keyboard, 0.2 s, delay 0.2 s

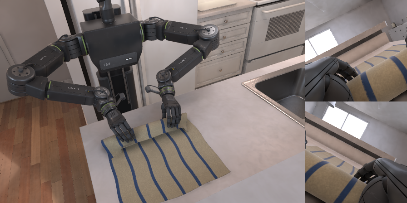R -135 611 605, 46 82 -33, 31 -50 -81, 56, tips 13 5 105, 18 74 105, 3 72 106, -11 71 103, -23 67 92. L 6 611 658, -12 82 -55, -30 50 81, 55, tips 13 -5 105, 18 -72 105, 3 -72 106, -11 -70 103, -23 -70 92. Base. Camera 643, -5 60 80, 100 8 0

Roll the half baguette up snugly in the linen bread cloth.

R> a1 w2 i13 j5 x16 thumb 1 9 0 index 0 7 0 middle 0 -4 0 ring 0 3 -1 little 0 4 0 L> a1 r1 w3 i13 j5 x15 thumb 0 -7 -1 index -1 3 0 middle 0 2 0
